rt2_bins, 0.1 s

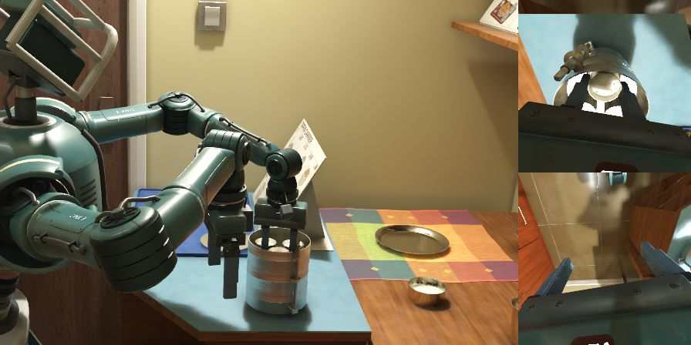R 332 -259 275, 1 1 -100, 0 100 1, 110. L 542 98 134, 0 0 -100, -92 40 0, 47. Base. Camera 91 -1306 797, 26 92 -31, 97 -26 5

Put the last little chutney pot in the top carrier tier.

0 128 128 128 128 128 128 0 128 128 128 128 128 128 170 128 128 128
